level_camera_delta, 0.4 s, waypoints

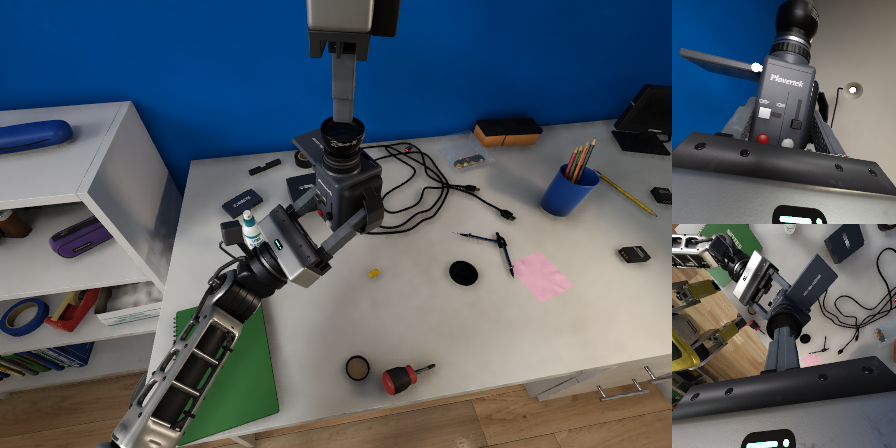R 8 185 317, -1 100 -1, 12 1 99, 0. L 12 322 313, 75 -46 47, 53 1 -85, 68. Base. Head 3 50. Camera 557, 0 77 64, 100 0 0

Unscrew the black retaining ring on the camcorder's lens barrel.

R501515500500510500500 L500499500500500500490 B500500500
